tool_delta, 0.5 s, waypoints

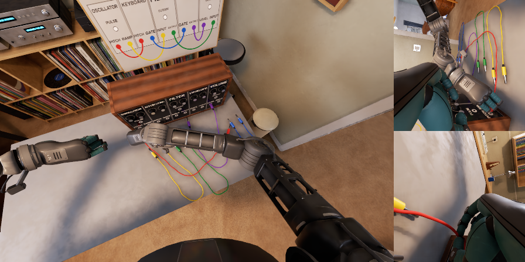R -273 607 223, -21 80 56, -93 1 -36, 0, tips 19 36 106, 21 53 108, 6 44 72, -10 40 64. L -346 438 136, 4 75 66, -100 1 6, 14, tips 17 -27 107, 17 -67 108, 6 -43 75, -10 -40 66. Base. Head -5 68. Camera 1516, 0 93 37, 100 0 0

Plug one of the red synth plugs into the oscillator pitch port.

R476495514500499500501t500509496i500491495m500500495r500501495 L499500500500500500501t500500500i500500501m500500500r500500499 B500500500
